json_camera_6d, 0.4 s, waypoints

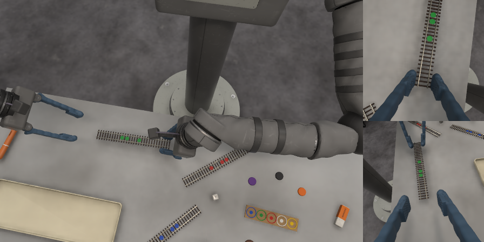R -298 13 745, 68 31 66, -15 95 -28, 52. L -43 68 812, -40 20 90, 15 -95 27, 29. Camera 838, 1 -28 -96
{"right": {"position": [-0.298, 0.013, 0.745], "rotation": [0.714, -0.096, -0.693, -0.148, 0.947, -0.284], "gripper": 0.052}, "left": {"position": [-0.043, 0.068, 0.812], "rotation": [-0.905, -0.242, -0.349, 0.148, -0.950, 0.275], "gripper": 0.029}}

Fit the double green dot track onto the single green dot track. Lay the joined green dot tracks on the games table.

{"right": {"position": [-0.299, 0.013, 0.744], "rotation": [0.715, -0.096, -0.692, -0.146, 0.948, -0.282], "gripper": 0.052}, "left": {"position": [-0.043, 0.074, 0.831], "rotation": [-0.905, -0.242, -0.349, 0.148, -0.950, 0.275], "gripper": 0.052}}
